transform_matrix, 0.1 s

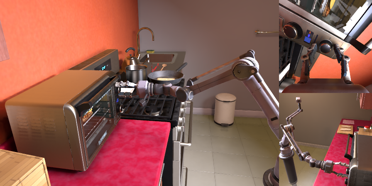R 684 -323 203, 100 -5 -5, 6 44 89, 56. Camera 375 714 587, 19 -92 -35, -98 -18 -5
matrix: 0.023 0.063 0.998 0.684 0.895 0.444 -0.049 -0.323 -0.446 0.894 -0.046 0.203; gripper: 0.056

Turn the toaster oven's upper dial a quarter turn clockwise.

matrix: 0.023 0.063 0.998 0.684 0.895 0.444 -0.048 -0.323 -0.446 0.894 -0.046 0.203; gripper: 0.016
